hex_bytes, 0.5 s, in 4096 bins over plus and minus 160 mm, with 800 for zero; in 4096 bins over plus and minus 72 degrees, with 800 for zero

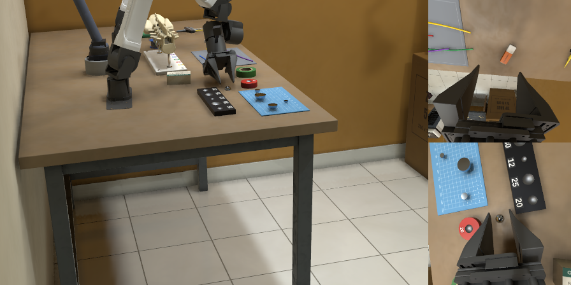R 17 516 1793, 15 79 -59, -97 2 -23, 36. L -24 432 2383, 2 100 1, -15 -1 99, 75. Camera 548, -1 37 93, 100 3 0

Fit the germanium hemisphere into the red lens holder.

7D580781E83082C7A5851800800800800800800000
